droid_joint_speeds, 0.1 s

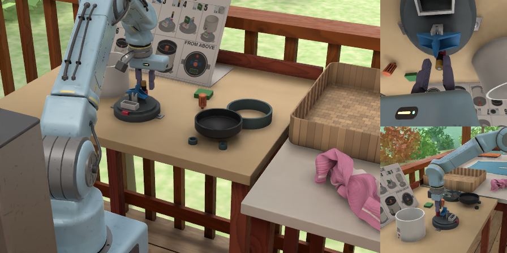R joints -18 53 0 70 -18 68 -11, 670 193 871, -1 0 -100, -16 99 0, 25. Torso joints 477. Camera -670 -627 1572, 79 39 -47, 44 -90 0

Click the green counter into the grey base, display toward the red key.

[0.00, 0.00, 0.00, 0.00, 0.00, 0.00, 0.00, 0.65, 0.000]
